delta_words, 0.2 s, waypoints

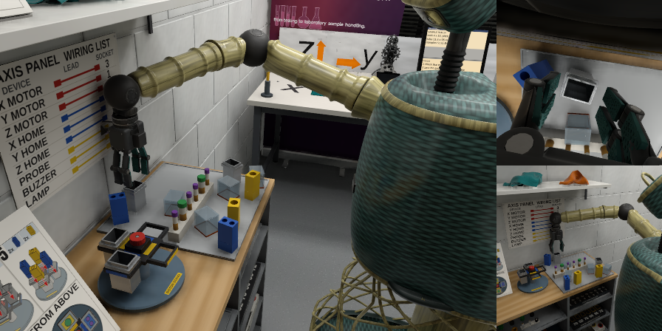R -301 536 922, 0 100 0, 39 0 92, 63. Camera 653, 2 48 88, 100 -3 0

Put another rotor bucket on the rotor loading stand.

R down 10 near 1
